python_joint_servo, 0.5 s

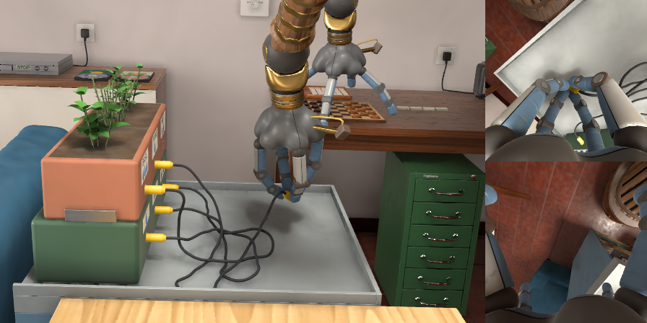R joints 61 100 -116 132 79 -77 -4, 474 -335 156, -6 -22 -97, 24 94 -23, 195, tips 0 -136 159, 137 0 162, 0 138 162, -139 0 162. L joints 38 99 -124 115 93 -46 2, 558 111 87, -7 -19 -98, -37 92 -15, 9, tips 0 21 178, 7 3 177, -3 -8 176, -20 -1 178. Torso joints 361. Camera 495 1308 510, 13 -95 -30, -99 -14 3
right.servo_j([1.057, 1.751, -2.023, 2.310, 1.375, -1.346, -0.062])
right.gripper.move(0.195)
right.move_thumb(0.000, -0.136, 0.159)
right.move_index(0.137, 0.000, 0.162)
right.move_middle(0.000, 0.138, 0.162)
right.move_ring(-0.139, 0.000, 0.162)
left.servo_j([0.656, 1.720, -2.163, 2.000, 1.616, -0.805, 0.037])
left.gripper.move(0.009)
left.move_thumb(0.000, 0.021, 0.178)
left.move_index(0.007, 0.003, 0.177)
left.move_middle(-0.003, -0.008, 0.176)
left.move_ring(-0.020, -0.001, 0.178)
torso.move(0.361)

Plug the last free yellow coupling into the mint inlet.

right.servo_j([1.057, 1.748, -2.026, 2.308, 1.371, -1.345, -0.062])
right.move_index(0.138, 0.000, 0.161)
left.servo_j([0.579, 1.786, -2.142, 2.043, 1.332, -0.835, 0.851])
left.gripper.move(0.000)
left.move_thumb(0.000, 0.011, 0.173)
left.move_index(-0.007, 0.000, 0.169)
left.move_middle(0.000, 0.003, 0.169)
left.move_ring(-0.006, 0.005, 0.171)
torso.move(0.363)
